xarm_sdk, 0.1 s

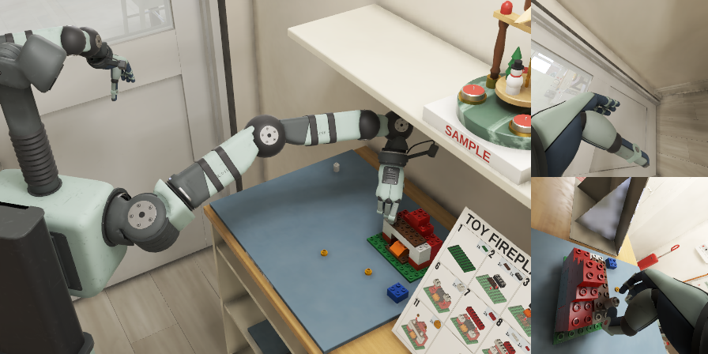R 317 -677 100, -1 -1 -100, -100 -1 1, 17, tips 14 19 91, 14 60 92, 5 37 62, -8 34 55. L 516 59 234, 0 0 -100, -100 0 0, 81, tips 13 10 103, 18 -89 104, 3 -89 105, -11 -90 102. Base. Camera -806 -761 1063, 75 25 -61, 28 -96 -5
right.set_servo_cartesian([316.8, -677.1, 100.0, 179.3, -0.6, -89.7])
right.set_gripper_position(179)
right.move_thumb(13.8, 18.8, 90.8)
right.move_index(13.9, 60.0, 91.6)
right.move_middle(5.2, 36.9, 61.5)
right.move_ring(-8.0, 33.7, 55.3)
left.set_servo_cartesian([516.2, 59.2, 233.9, 179.9, 0.1, -90.0])
left.set_gripper_position(850)
left.move_thumb(12.6, 10.3, 103.3)
left.move_index(17.8, -89.0, 104.3)
left.move_middle(3.4, -89.5, 105.3)
left.move_ring(-10.6, -90.1, 102.1)
base.move(0.0, 0.0, 0.0)

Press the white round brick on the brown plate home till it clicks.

right.set_servo_cartesian([310.3, -676.6, 110.9, 179.3, -0.6, -89.7])
right.set_gripper_position(181)
right.move_thumb(13.8, 19.2, 90.8)
right.move_index(14.1, 60.4, 91.6)
right.move_middle(5.2, 37.0, 61.4)
right.move_ring(-8.0, 33.7, 55.5)
left.set_servo_cartesian([516.0, 59.4, 233.9, 179.8, 0.2, -90.0])
